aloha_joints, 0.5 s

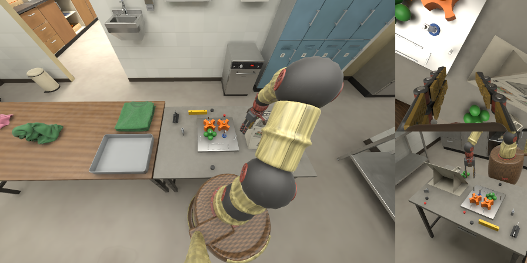R joints 44 5 34 100 1 40 -55, 393 -341 995, 1 1 -100, 18 -98 -1, 54. Torso joints 262. Base. Camera 41 161 1741, 51 -20 -84, -37 -93 0
[0.765, 0.088, 0.600, 1.748, 0.023, 0.700, -0.964, 0.41, 0.262, 0.000, 0.000, 0.000]

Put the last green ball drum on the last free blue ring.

[1.028, 0.009, 0.624, 1.842, 0.006, 0.668, -1.260, 0.41, 0.262, 0.000, 0.000, 0.000]
